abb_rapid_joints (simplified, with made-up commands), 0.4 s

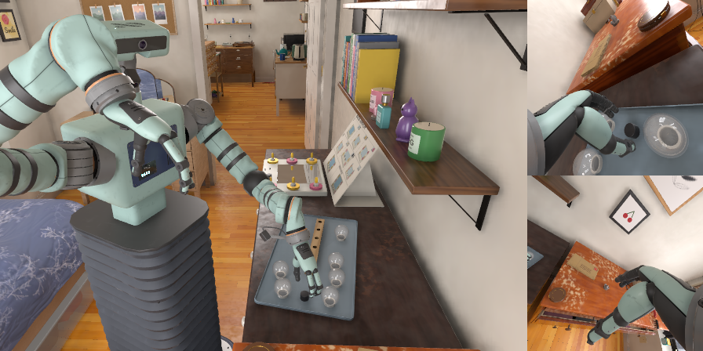R joints 98 89 -49 100 132 -116 75, 453 -332 493, 0 0 -100, 100 0 0, 81, tips 13 -10 103, 18 89 104, 3 90 105. L joints 46 12 -34 81 49 -83 39, 551 4 50, 0 0 -100, -86 52 0, 53, tips 13 -7 104, 17 -72 106, 4 -72 105. Torso joints 300. Base. Camera 811 -661 713, -44 79 -43, 88 48 -2
T_ROB_R: MoveAbsJ [97.6,89.0,-48.5,100.2,131.7,-115.7,75.2], v10, fine, tool0;
T_ROB_R: g_MoveTo 80.6;
T_ROB_R: Set_thumb [12.6,-10.3,103.3];
T_ROB_R: Set_index [17.8,89.0,104.3];
T_ROB_R: Set_middle [3.4,89.6,105.3];
T_ROB_L: MoveAbsJ [45.9,12.4,-33.9,80.6,49.3,-82.7,38.5], v10, fine, tool0;
T_ROB_L: g_MoveTo 52.5;
T_ROB_L: Set_thumb [12.6,-6.9,104.2];
T_ROB_L: Set_index [17.5,-72.0,105.5];
T_ROB_L: Set_middle [3.8,-72.0,105.3];
Set_torso [300.1];
Set_base [0.0,0.0,0.0];

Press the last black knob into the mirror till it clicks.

T_ROB_L: MoveAbsJ [44.5,12.0,-35.2,77.7,46.6,-77.5,36.3], v80, fine, tool0;
T_ROB_L: g_MoveTo 38.0;
T_ROB_L: Set_thumb [12.7,-14.6,104.2];
T_ROB_L: Set_index [17.5,-64.3,105.5];
T_ROB_L: Set_middle [3.8,-63.8,105.3];
Set_base [0.1,0.0,0.0];
